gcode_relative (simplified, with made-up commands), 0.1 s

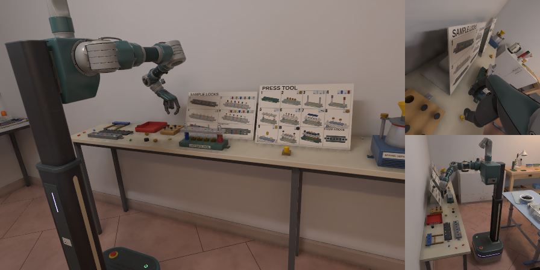R 560 -101 150, -1 -1 -100, 4 -100 1, 32, tips 15 24 123, 24 71 125, 6 72 125, -10 40 66, -21 39 59. Base. Camera -623 -864 457, 85 42 -31, 41 -91 -8

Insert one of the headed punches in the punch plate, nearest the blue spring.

G91 G1 X8.3 Y20.7 Z-9.6 A0.1 B-0.2 C8.4 S31.2
